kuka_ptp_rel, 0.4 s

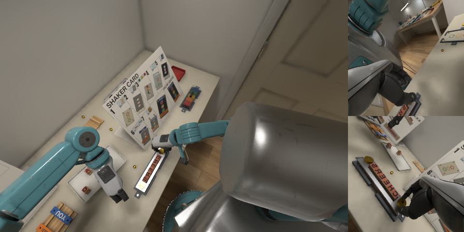R joints 47 16 -63 122 25 -88 34, 394 30 846, 0 0 -100, 74 68 0, 8, tips 10 31 124, 19 64 126, 7 44 70. L joints 103 54 -99 115 126 -99 -107, 325 243 943, -5 3 -100, 98 18 -5, 34, tips 15 -22 124, 24 -71 125, 6 -71 125. Torso joints 256. Base. Camera 167 147 1528, 43 -33 -84, -55 -83 4

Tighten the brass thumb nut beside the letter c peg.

R: GRIP(14.0)
R: SET_thumb({thumb_x -1.0, thumb_y -13.4, thumb_z 2.3})
R: SET_index({index_x -2.2, index_y 13.3, index_z 2.7})
L: PTP_REL {A1 -0.01, A2 -0.02, A3 -0.01, A4 -0.06, A5 0.00, A6 -0.01, A7 -0.03}
L: GRIP(33.7)
